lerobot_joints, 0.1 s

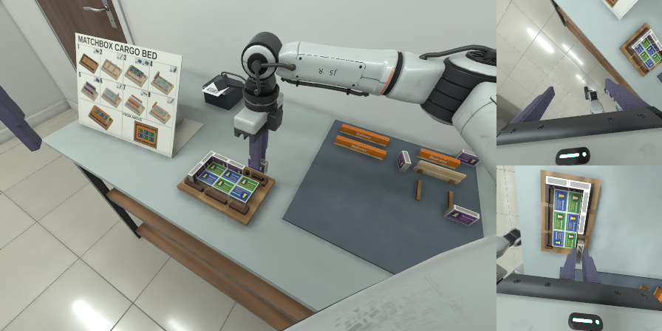R joints 84 40 -85 91 -94 91 14, 501 -201 105, -1 0 -100, 60 -80 -1, 14. L joints 123 40 -107 85 -66 98 -137, 492 239 307, 0 0 -100, 0 -100 0, 128. Torso joints 381. Base. Head -22 48. Camera 143 -29 528, 62 -25 -74, -37 -93 0
{"right_j1.pos": 84.0, "right_j2.pos": 39.6, "right_j3.pos": -85.4, "right_j4.pos": 91.2, "right_j5.pos": -94.1, "right_j6.pos": 91.1, "right_j7.pos": 14.3, "right_grip.pos": 11, "left_j1.pos": 123.1, "left_j2.pos": 40.2, "left_j3.pos": -106.7, "left_j4.pos": 85.0, "left_j5.pos": -65.7, "left_j6.pos": 97.7, "left_j7.pos": -137.2, "left_grip.pos": 100, "t1.pos": 381.3, "forward.pos": 0.0, "left.pos": 0.0, "turn_left.pos": 0.0, "pan.pos": -22.0, "tilt.pos": 48.1}

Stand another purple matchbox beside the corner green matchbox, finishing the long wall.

{"right_j1.pos": 83.2, "right_j2.pos": 37.9, "right_j3.pos": -85.9, "right_j4.pos": 89.2, "right_j5.pos": -95.3, "right_j6.pos": 90.0, "right_j7.pos": 13.7, "right_grip.pos": 10, "left_j1.pos": 123.1, "left_j2.pos": 40.2, "left_j3.pos": -106.7, "left_j4.pos": 84.9, "left_j5.pos": -65.7, "left_j6.pos": 97.7, "left_j7.pos": -137.2, "left_grip.pos": 100, "t1.pos": 381.3, "forward.pos": 0.0, "left.pos": 0.1, "turn_left.pos": 0.0, "pan.pos": -22.1, "tilt.pos": 48.1}
